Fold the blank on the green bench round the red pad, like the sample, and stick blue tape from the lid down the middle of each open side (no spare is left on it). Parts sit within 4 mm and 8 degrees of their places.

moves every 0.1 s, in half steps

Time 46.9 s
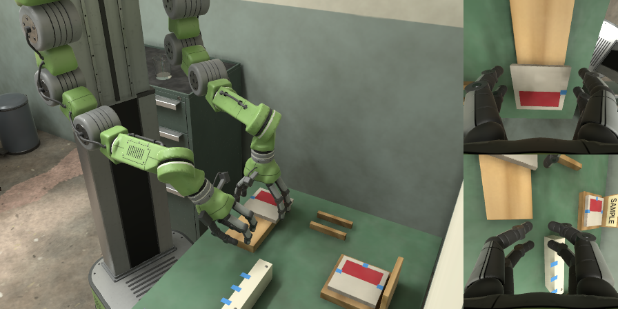C532 R502684454557582502573450454024t519480647i518520646m482520647r482480647e410636508 L517691494500600500416501554122t518569647i518431647m482431647r482569647e480625562

R502498418
R494502421
R489512434
R491520448
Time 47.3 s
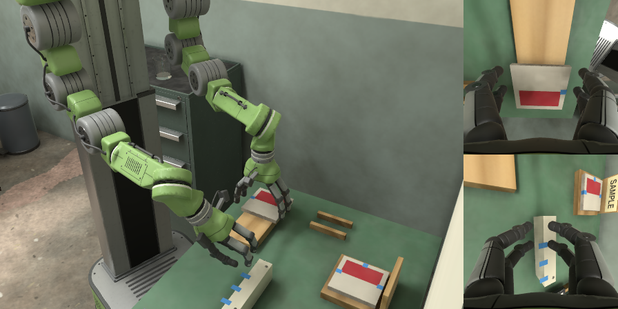C532 R501686438557582502573450454024t519480647i518520646m482520647r482480647e415632496 L517691494500600500415500553122t518569647i518431647m482431647r482569647e480625562

R502522467 L498500501
R513520481
R518514487
R518506490
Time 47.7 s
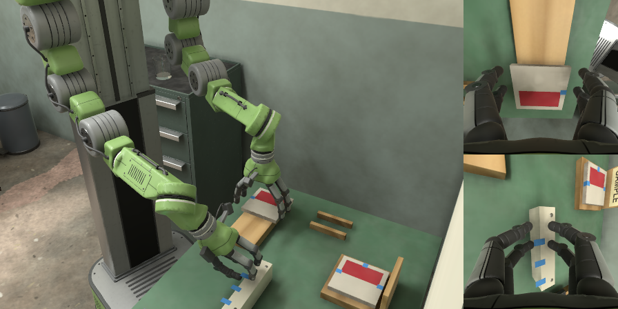C532 R504690433557582502573450454024t519480647i518520646m482520647r482480647e418631491 L517691494500600500415500553122t518569647i518431647m482431647r482569647e480625562

hold
R503498500
hold
hold
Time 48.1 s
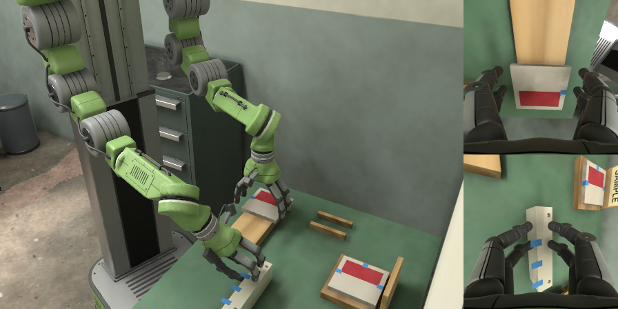C532 R505690433557582501573450454024t519480647i518520646m482520647r482480647e420630490 L517691494500600500415500553122t518569647i518431647m482431647r482569647e480625562

hold
hold
hold
R494496505498500501500t500505500i500496500m500495500r500504500 L500506503
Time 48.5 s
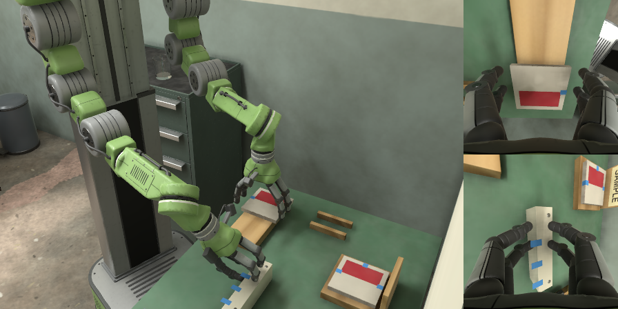C532 R505690433557582501573450454024t519480647i518520646m482520647r482480647e420630490 L517691494500600500415500553122t518569647i518431647m482431647r482569647e480625562

R489494509i500495500m500494500r500505500 L500514503
R488494510t500505500r500505500 L500516503
R491494508t500505500i500495500m500494500r500505500 L497514503
R492496506t500505500i500495500m500494500r500505500 L498512501500502500500
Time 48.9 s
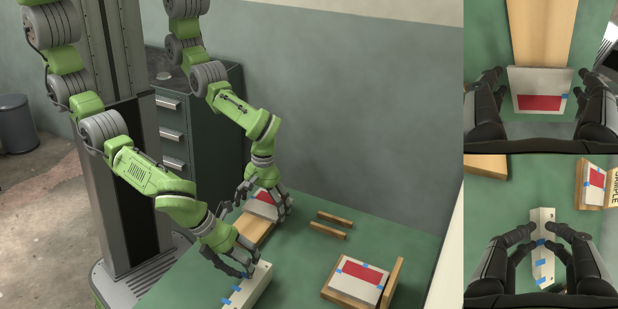C532 R503689434557582501574450454011t519487647i518514647m482513647r482486647e418631492 L517695494500600500415500553122t518569647i518431647m482431647r482569647e480627562

R494496505t500505500i500495500m500494500r500505500 L498508501
R495498504t500505500i500495500m500494500r500505500
Rt500505500i500495500m500494500r500505500
Rt500505500i500495500r500505500
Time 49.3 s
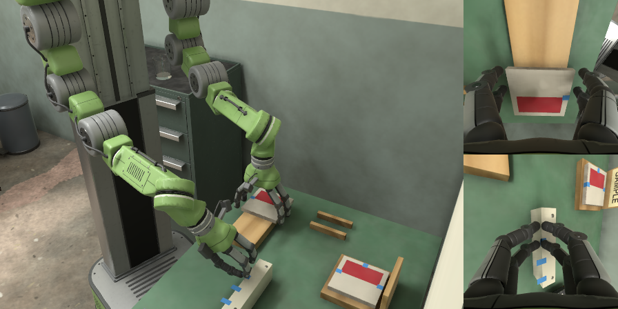C532 R503689435557582501574450454000t519493647i518508647m482507648r482491647e417632493 L517695494500600500416500554122t518569647i518431647m482431647r482569647e480627562

Ri500495500m500499499r500505500
Rt500505497i500492496m500489495r500509496
Rt500502498i500496497m500493496r500505497
Rt500505498i500494497m500490497r500506497
Rm500491497
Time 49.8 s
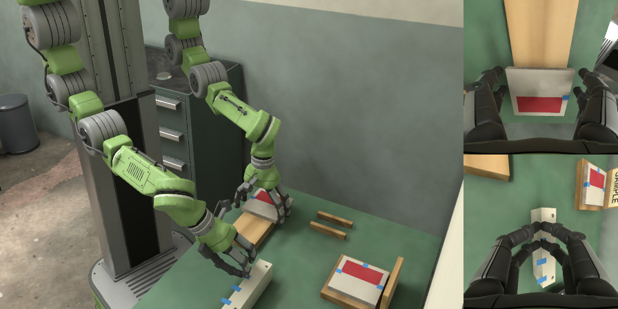C532 R503689435557582501574450454000t519495646i518507646m482506647r482492647e417632493 L517695494500600500416500554122t518569647i518431647m482431647r482569647e480627562

Lt500496500i500502500m500502500r500499500
R500500500 Lt500494500i500504500m500504500r500497500
R500498500t500503498i500494498 Li500504500m500504500
R503496500 Li500504500m500504500r500497500
R504494499 Lt500499500i500504500m500504500r500497500
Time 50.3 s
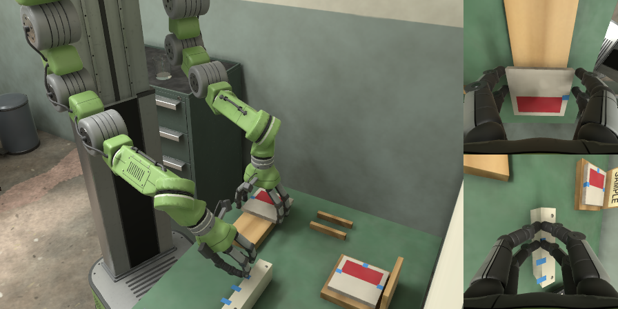C532 R503689434556583501574450454000t519495646i518507647m482505647r482491647e418631493 L517695494500600500416500554111t518563647i518436647m482436647r482565647e480627562

R503486500i500495498 Lt500499500
R501478504 L501500502500496500500t500498500r500497500
R502472530r500508497 L504500499500476500500t500495501i500509501m500509501r500492501
R502472558 L510498497500452500500t500480502i500531501m500531501r500470502e508500491
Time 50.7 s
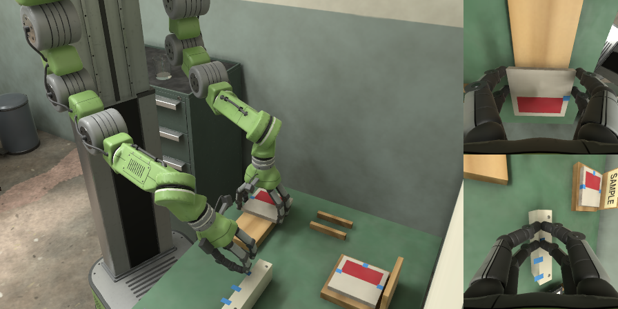C532 R503685436557582501574450454000t519494646i518507647m482505647r482491647e417631494 L517696494500600500412500548107t518562647i518439647m482439647r482562647e480627562

R498478579 L520498496499422498500t500468500i500548496m500549496r500452497
R492490590t500503498 L527498498499398498500t500473500i500539498m500540498r500460499
R487500594i500496498 L531498503500386500500t500482501i500526500m500526500r500473501
R483504592e460526559 L535498502499382498500t502489502i500512501m500513501r500483502
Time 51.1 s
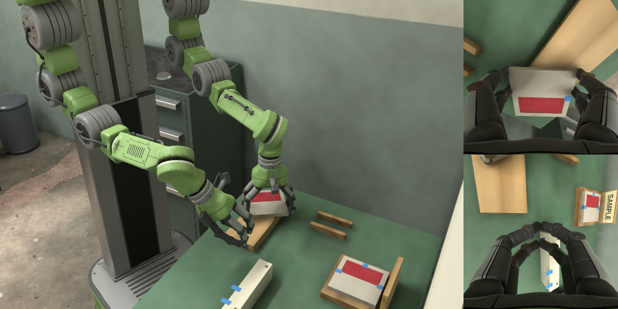C532 R502682455557582500573450454000t519494646i518507646m482505647r482491647e410635507 L522695494500600500402500482102t518562647i518444647m482444648r482562647e483624559

R482506591t500503499 L529502510500390500500t500495501i500505501m500505501r500492501
R480506592 L521500516500402500500t500497501i500503501m500503501r500495501
R480506595 L513500518500424500500t500498501i501501501m501502501r501497501
R483506595 L504500515499448498500t500499500i501501500m501501500r501498500
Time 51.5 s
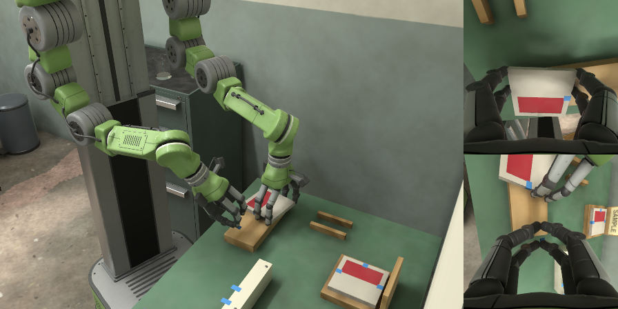C532 R498684474556583500574450454000t519494646i518507646m482505647r482491647e400639519 L528695496499600500437500422106t518563647i518441648m482441647r482562647e485622559

R493508594 L502500509500472497500i501501500m501501500r501499500
R501512592 Lt500496501i501508501m501507501r501493502
R510512588 Lt499493501i501512501m501512501r501489502
R519512583 Lt499494501i501511501m501511501r501489502
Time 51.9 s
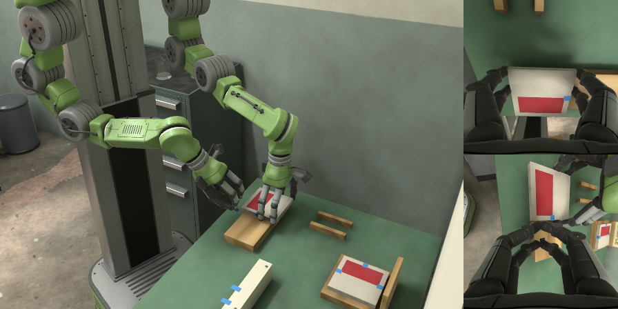C532 R498686493556583500574450454000t519494646i518507646m482505647r482491647e393640526 L528695497500600500447500415105t518563647i518442648m482442647r482563647e485621560

R527512576 Li501511501m501511501r501489502
R529512567t500502498 Li501508501m501508501r501490502
R529510557 L498502501500500500500i501506501m501507501r501491502
R525508549i500497498 Lt500495501i502505501m502506501r502492502
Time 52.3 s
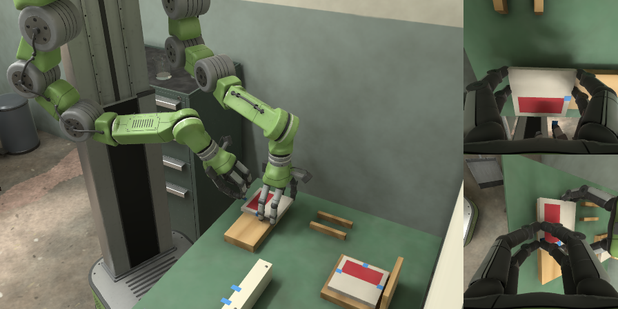C532 R504688508556583500574450454000t519494646i518507646m482505647r482491647e394641527 L528695497500600500447500415105t517563647i518443647m482442647r482562647e485621560

R519506536 Lt500496501i502504501m502505501r502493501
R515502524t500503499 Li502505501m502504501r502494501
R506502511i500497499 Li502507501m502506501r502494501
R501500504 Li502508501m502508501r502492502
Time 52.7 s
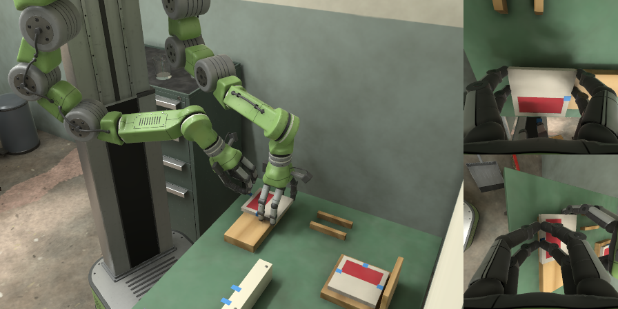C532 R508689513556583501574450454000t519494646i518507646m482505647r482491647e396641527 L528696497500600500447500415105t517563647i518442648m482441648r482562647e485621560

Lt500495501i502509501m502509501r502491502
Li502509501m502509501r502491502
Li502509501m502509501r502491502
Li502509501m502509501r502491502
R499500498 Li502508501m502508501r502491502
R502506493500502500500 Li502508501m502508501r502491502
R507510489 Li502508501m502508501r502492501
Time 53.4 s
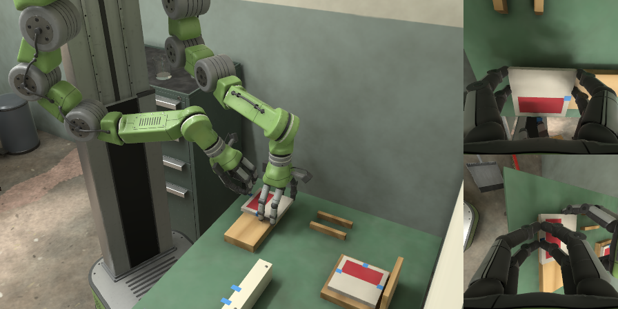C532 R508690513557582500573450454000t519494646i518507646m482505647r482491647e397641527 L528695497500600500447500415105t517563647i518443648m482442648r482563647e485621560

R508512491 Li503508501m503508501r503492501
R505512493 Li503508501m503508501r503492501
R502508499 Li503507501m503507501r503492502
R498506501 Lt500495501i503505501m503506501r503492502
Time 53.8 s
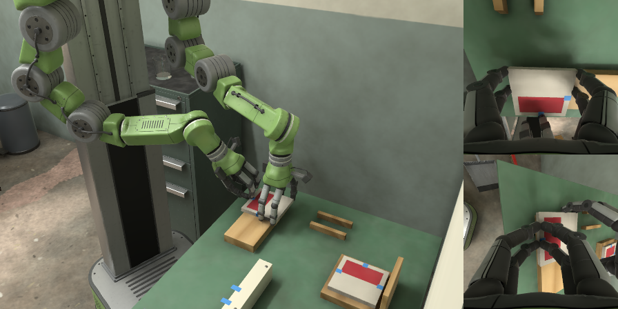C532 R509692511557582500573450454000t519494646i518507646m482505647r482491647e398641527 L528696497500600500447500415105t517563647i518443648m482442648r482563647e485621560

Li503505501m503506501r503493502
Li503506501m503506501r503493502
Lt500494501i503509501m503509501r503491502
Li503511501m503511501r503489502
Rt500498500i500502500m500499500r500490500 Lt500493501i503512501m503512501r503488502
Rm500499500r500492499 Li503512501m503512501r503488502
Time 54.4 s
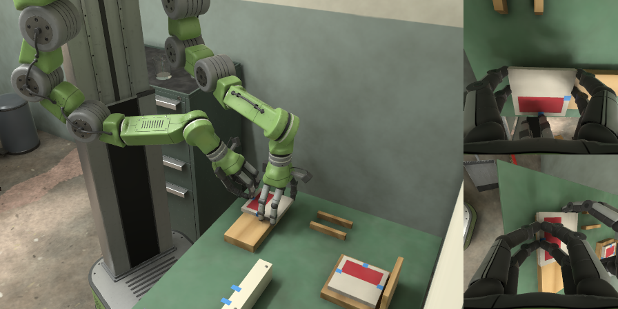C532 R509692511557582500573450454000t519494646i518507646m482505647r482490647e398641527 L528695497500600500447500415104t517563647i518443648m482442648r482562647e485621560

Rt500499500i500501500m500501500r500492499 Li503510501m503510501r503489501
Rm500501500r500492498 Lt500494501i503508501m503508501r503490501
Rt500501500i500499500r500488500 Li503507501m503507501r503491501
Rr500486501 Lt500495501i503506501m503506501r503492502
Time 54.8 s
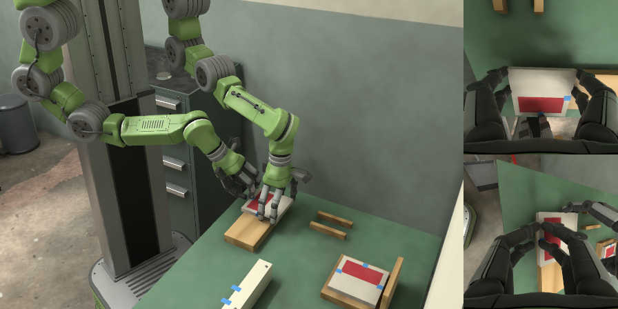C532 R510692511557582500573450454000t519493646i518508646m482505646r482479645e398641527 L528696497500600500447500415105t517563647i518442648m482442648r482562647e485621560

Rt500501500m500500501r500490502 Lt500496501i503504501m503505501r503494502
Rt500501500i500499500 Li503504501m502504501r503494502
Li503506501m502506501r503494501
Lt500494501i503511501m503511501r503490501
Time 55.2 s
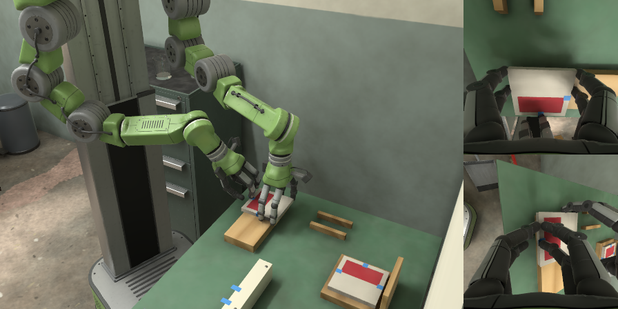C532 R510692511557582500573450454000t519493646i518508646m482504647r482470647e398641527 L528695497500600500447500415105t517563647i518441648m482441648r482562648e485621560

Lt500492501i503514501m503514501r503487502
Li504514501m503514501r504486502
Li504510501m503511501r504488502
Lt500494501i504507501m503508501r504491502
R498498504 Lt500495501i503506501m503506501r503492502
R498494510 Lt500496501i503505501m503505501r503493502
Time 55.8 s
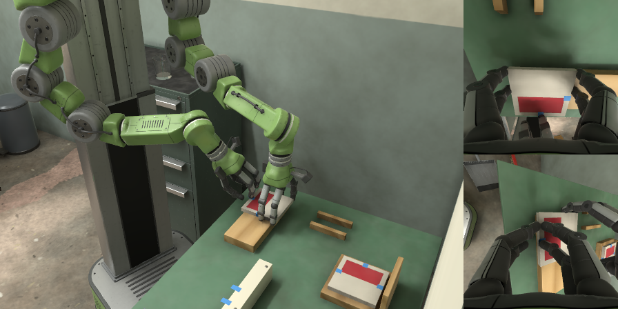C532 R509692512557582500573450454000t519493646i518508646m482505647r482469647e398641527 L528695497500600500447500415105t517563647i518442648m482442648r482562647e485621560

R493496511 Li503504501m503505501r503494502
R488502510502500499500 Li503506501m503507501r503493501
R488512507 Lt500494501i503510501m503510501r503491501
R493516504 Lt500492501i504513501m503513501r504487502
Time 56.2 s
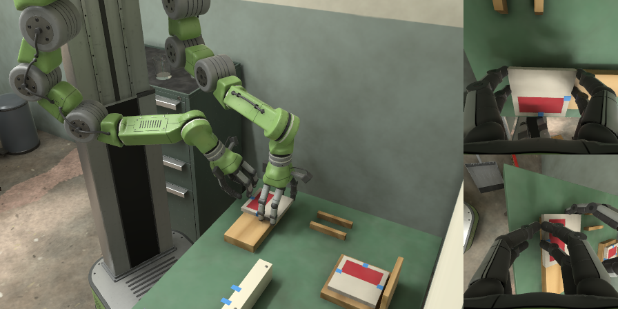C532 R508693513557582501573450453000t519493646i518508646m482505647r482469647e396641527 L528696497500600500447500415105t517563647i518442648m482442648r482562647e485621560

R498516501 Li504513501m503513501r504487502
R498514501 Lt500493501i504510501m503510501r504489502
Rr500500499 Lt500494501i504508501m503508501r504490502
R497500503 Lt500495501i504506501m503507501r504492502
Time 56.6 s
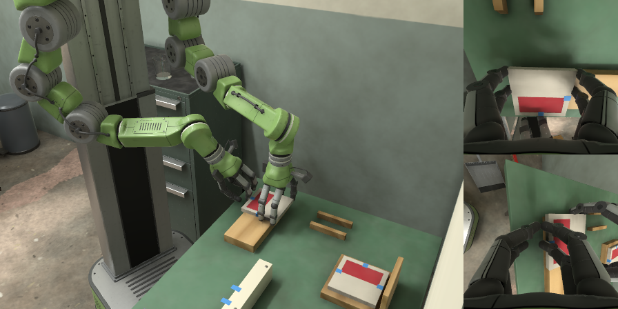C532 R508695514557582501573450453000t519493646i518508646m482503647r482470647e396642527 L528696497500600500447500415104t517563647i518443648m482442648r482562647e485621560

R497478503 Li503505501m503506501r503493502
R498458501r500499500 Lt500496501i503504501m503505501r503493502
R511464491 Li503506501m503506501r503493501
R527482480 Lt500494501i503509501m503509501r503491501
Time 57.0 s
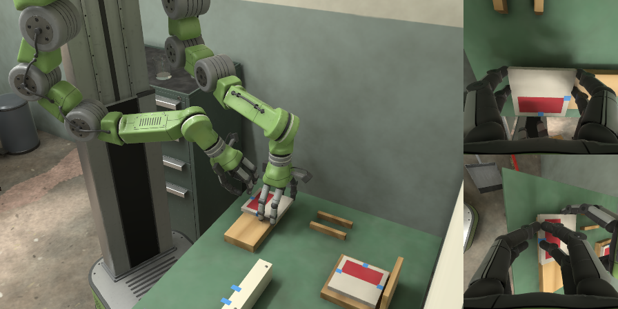C532 R509689512557582501573450453000t519493646i518508646m482504647r482469647e397641527 L528695497500600500447500415105t517563647i518442648m482442648r482562647e485621560

R530500480 Lt500493501i504512501m503512501r504488502
R524508485 Lt500492501i504512501m503513501r504487502
R517508489 Lt500493501i504511501m503511501r504489502
R511502491 Lt500494501i504508501m503508501r504490502
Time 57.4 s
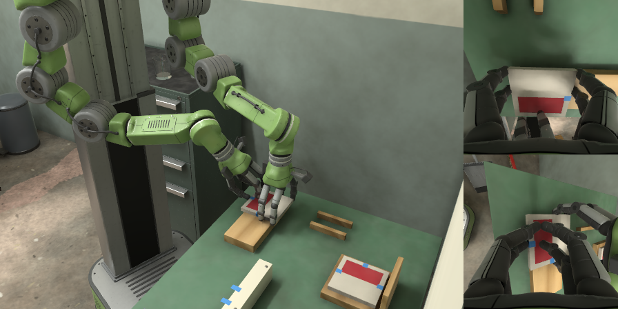C532 R514691509557582501573450453000t519493646i518508646m482504647r482469647e403640525 L528696497500600500447499415104t517563647i518443648m482442648r482562647e485621560

Li504506501m503507501r504491502
R500500500 Lt500495501i503505501m503506501r503493502
Rr500502500 Lt500496501i503505501m503505501r503493502
Li503507501m503506501r503493502
R498498501t500492501i500506501m500510500r500520500 Li502506501m502506501r502494501
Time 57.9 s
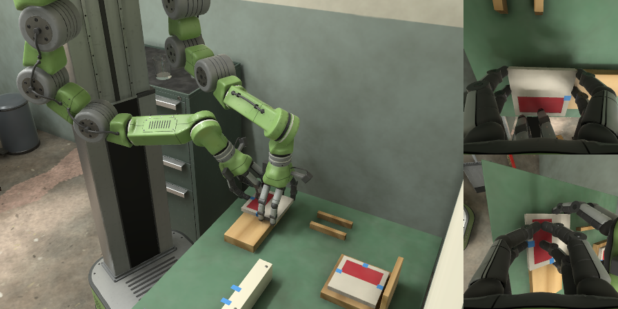C532 R515691509557582501573450453000t519493646i518508646m482504647r482468647e404640525 L528695497500600500447500415105t517563647i518442648m482442648r482562647e485621560

R488492507t500487500i500512500m500516499r500517499 L498500501t500499500i501502500m501502500r501498500
R475486510t500488500r500517498 L498498501t500501500i500499500m500499500r500501500
R460482489t500493500r500513497 Lt500501500i500498500r500501500
R445480462r500505499 Lt500502500i500498500m500498500r500502500
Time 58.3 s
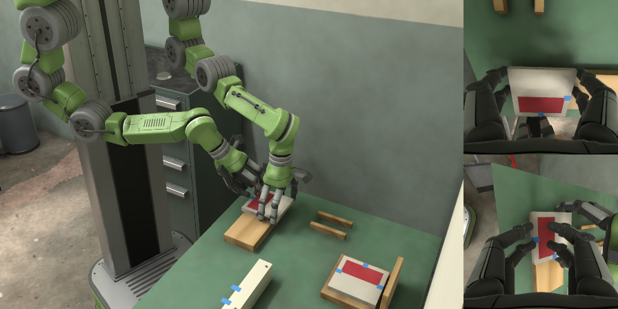C532 R510689509557582501573450453022t519481646i518519646m482519646r482485646e399640526 L528696497500600500447500415108t517565647i518441648m482440647r482564647e485621560

R438482437r500497500 Lt500502500i500498500m500498500r500502500
R439486423r500494501 Lt500505500i500494500m500494500r500506500
R453490412r500494501 Lt501504500i500493500m500493500r500505500
R468492405 Lt501502500r500502500
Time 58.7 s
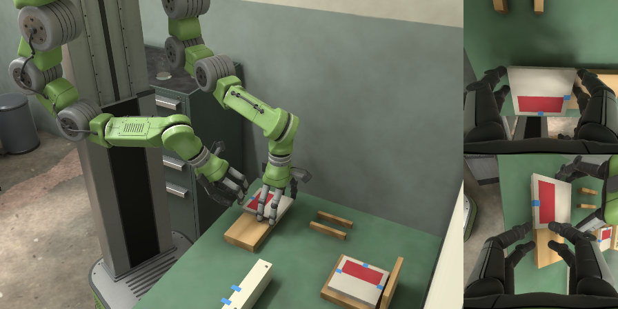C532 R498686493557582501573450453024t519480646i518520646m482520646r482482646e393640526 L528695497500600500447500415119t517569647i518435648m482435647r482569647e485621560

R482494400 Li500497499m500497499r500499500
R491494401
R498494400 L498494501
R502494402 L498486501
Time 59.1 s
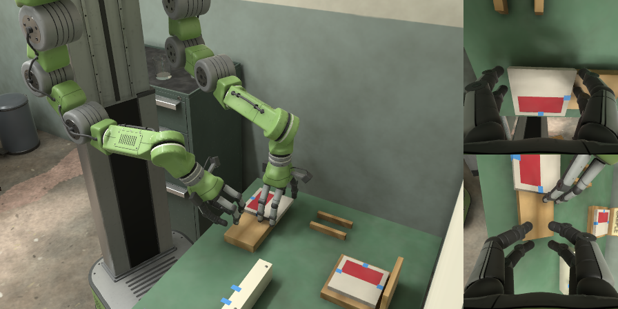C532 R496685472557582501573450453024t519480646i518520646m482520646r482480647e400639519 L528695497500600500447500415121t518569647i518432647m482432647r482568647e485621560

R503494404498500501500 L498480501
R504494405 L496478501500506500500
R503496407 L489484499500536500500
R501496408 L482492497500566500500
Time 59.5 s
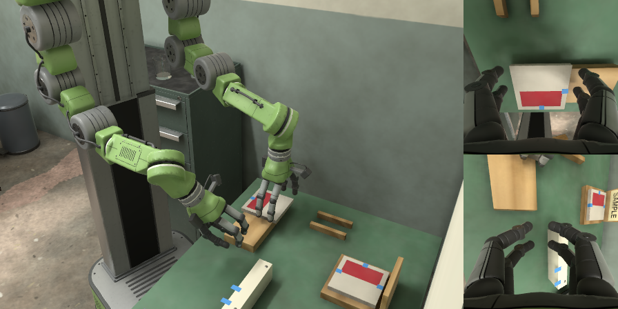C532 R497684451557582502573450454024t519480646i518520646m482520646r482480647e408636506 L527691496500600500438500421122t518569647i518432647m482432647r482568647e484620560

R497498409 L479498497500582500500
R494500411 L478500495500586500500
R487508422 L478498495500586500500
R486518436 L476498496500584500500
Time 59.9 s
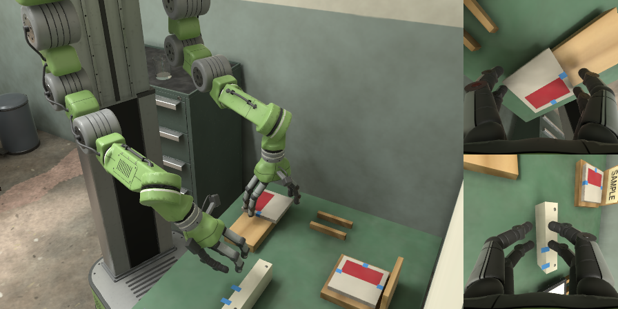C532 R496685432557582502573450454024t519480646i518520646m482520646r482480647e414631493 L523691495501600500404501472122t518569647i518432647m482432647r482568647e482622561

R498524457 L476498496500584500500
R512522477 L478498495500584500500
R518516487e511494488 L479498497500586500500e496520498
R519508492 L480500498501580502500
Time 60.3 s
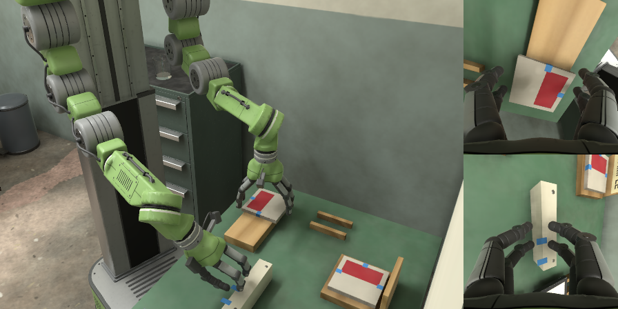C532 R497690425557582501573450454024t519480646i518520646m482520646r482480647e417629487 L518691494501600500406501534122t518569647i518432647m482432647r482568647e480625562

R512500495 L487500500501550502500
R504496499 L496498501500518500500
hold
L498498501
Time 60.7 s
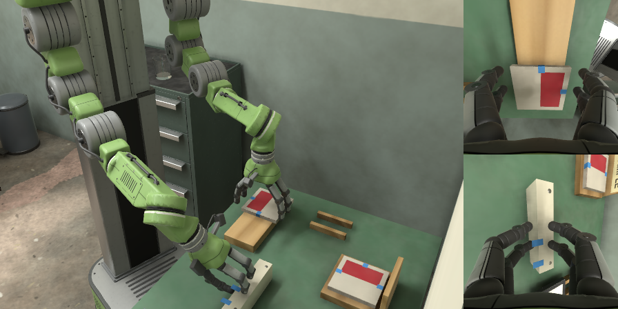C532 R499690424557582501573450454024t519480646i518520646m482520646r482480647e418628486 L517691494500600500416500554122t518569647i518432647m482432647r482568647e480626562

hold
hold
hold
R497496503t500505500i500496500m500496500r500505500e502486499 L500506503e502492499
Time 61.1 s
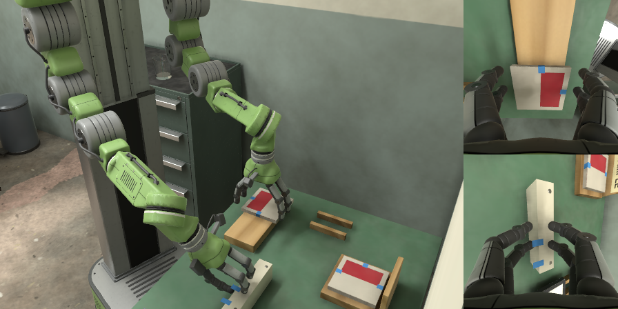C532 R499690424557582501573450454024t519480646i518520646m482520646r482480647e418629486 L517691493500600500416500554122t518569647i518432647m482432647r482568647e480626562

R495494507499498498500e498490501 L499514506500498500500e502494499
R492494506i500496500m500496500r500505500 L499516506e502502499
R491496508t500505500i500496500m500496500r500505500 L498518504
R492494506i500496500m500496500r500505500 L498510501
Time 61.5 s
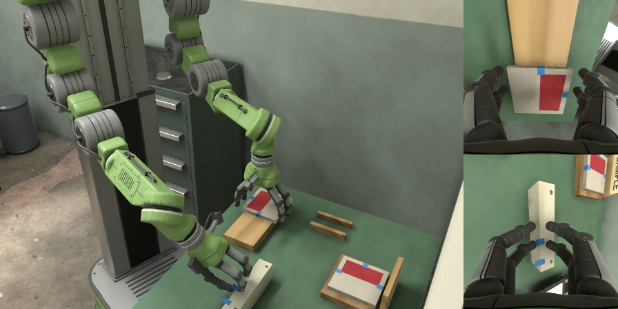C532 R498689425557582501573449455014t519486646i518516646m482516646r482486647e417628487 L517694494500600500415500553122t518569647i518432647m482432647r482568647e480626562

R494496505t500505500i500496500m500496500r500505500 L498506501
Rt500505500i500496500m500496500r500505500
R498498504t500505500i500496500m500496500r500505500
Rt500505500i500496500m500496500r500505500
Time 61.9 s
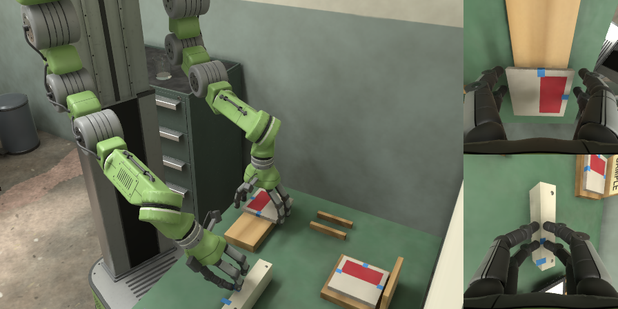C532 R497689425557582501573450455003t519492646i518511646m482511646r482491647e417628487 L517695494500600500415500553122t518569647i518432647m482432647r482568647e480626562

Rt500504500i500495500m500496500r500505500
Ri500495500m500496500
Ri500495500m500495500r500501499
Rt500504498i500495498m500496498r500507497
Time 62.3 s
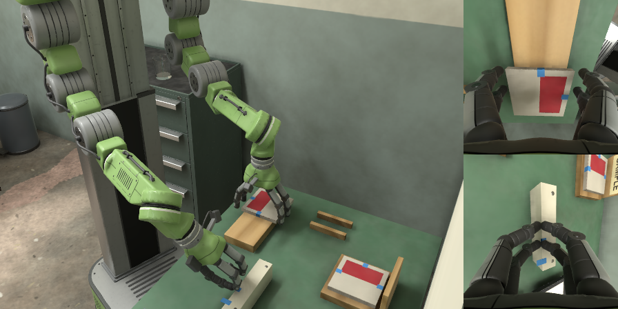C532 R497689426557582501573450454000t519494647i518507647m482507647r482493647e417628488 L517695494500600500415500553122t518569647i518432647m482432647r482568647e480626562

Ri500495497m500496498r500508497
Rr500508497 Lt500496500i500502500m500503500r500498500
R500496500 Lt500494500i500505500m500505500r500496500
Lm500505500
R504494499 Lt500497500i500504500m500505500r500496500
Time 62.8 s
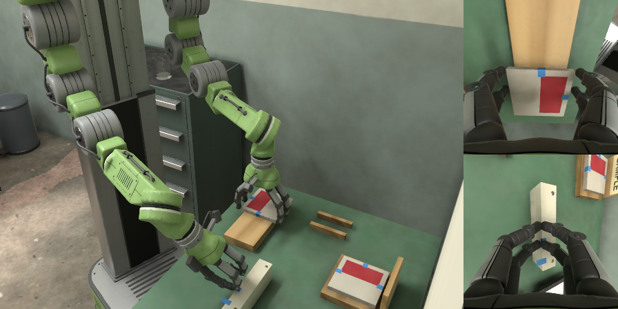C532 R497689426557582501573450454000t519495646i518508646m482507646r482493647e417628487 L517695494500600500415500553111t518564647i518437647m482437647r482565647e480626562

R504490499 Lt500498500i500503500m500503500r500497500
R504484499t500503499i500496498 Lr500497500
R501482507 L501500502500496500500t500496501i500509501m500510501r500492501
R501472533 L504500499500478500500t500482502i500530501m500531501r500471502
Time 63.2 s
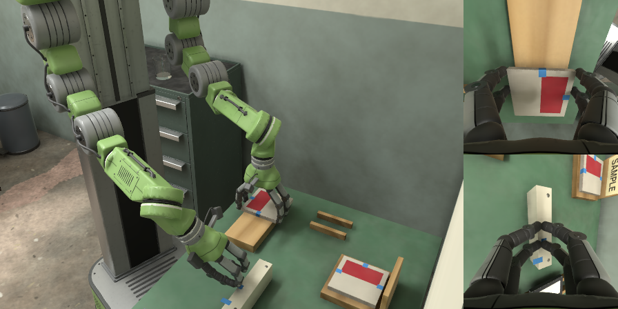C532 R498686426557582501573449454000t519495647i518508646m482507646r482494647e417627487 L517695494500600500414500550106t518562647i518440647m482440647r482562647e480626562

R500468562 L510500497500454500500t500469501i500546497m500547497r500454498
R499478587 L520498496500422500500t500477502i500533500m500535500r500464501
R498492601t500502498 L527500498499398498500t500486502i500520502m500522502r500477502
R494502606 L531500503499386498500t500494501i500509501m500511501r500489501
